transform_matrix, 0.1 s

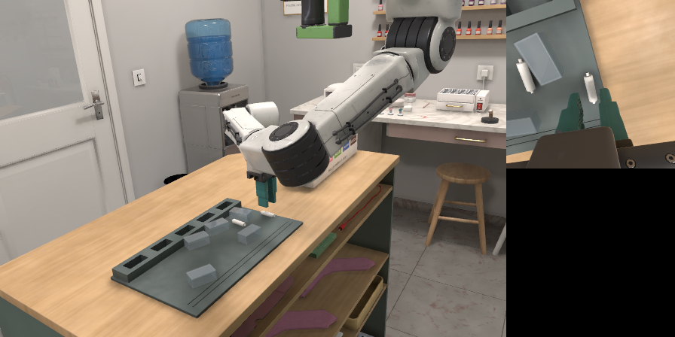R 637 173 57, 0 0 -100, 19 -98 0, 22. Base. Camera -157 830 531, 74 -58 -35, -63 -77 -6
matrix: 0.981 0.194 0.002 0.637 0.194 -0.981 0.000 0.173 0.002 0.001 -1.000 0.057; gripper: 0.022
base: 0.000 0.000 0.000

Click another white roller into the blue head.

matrix: 0.981 0.192 0.003 0.637 0.192 -0.981 0.000 0.172 0.003 0.001 -1.000 0.056
